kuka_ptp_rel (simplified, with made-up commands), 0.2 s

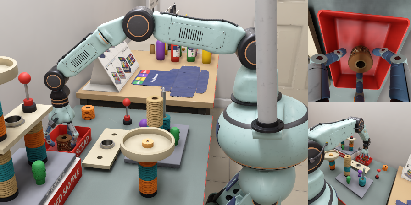R joints -15 65 56 -3 51 35, 612 177 42, 0 0 -100, 95 -30 0, 73, tips 0 -45 146, 39 22 146, -39 22 146. Torso joints 281. Base. Camera -96 1153 706, 31 -86 -40, -94 -34 0

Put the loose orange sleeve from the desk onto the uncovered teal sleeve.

PTP_REL {A1 1.08, A2 -2.67, A3 1.31, A4 0.24, A5 1.33, A6 -1.27}
GRIP(84.0)
SET_thumb({thumb_x 0.0, thumb_y -5.5, thumb_z 0.0})
SET_index({index_x 4.7, index_y 2.5, index_z 0.0})
SET_middle({middle_x -4.1, middle_y 2.3, middle_z 0.0})
